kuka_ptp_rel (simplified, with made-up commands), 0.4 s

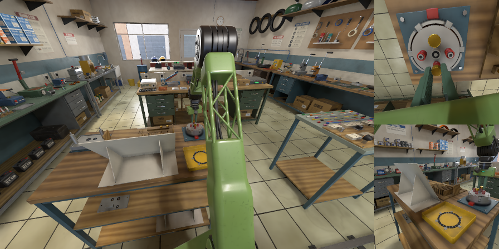R joints 16 33 100 0 47 167, 812 -214 93, 0 0 -100, 5 100 0, 20. Torso joints 540. Base. Head -22 32. Camera 23 161 623, 78 -31 -54, -37 -93 0

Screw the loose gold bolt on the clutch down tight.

GRIP(34.5)
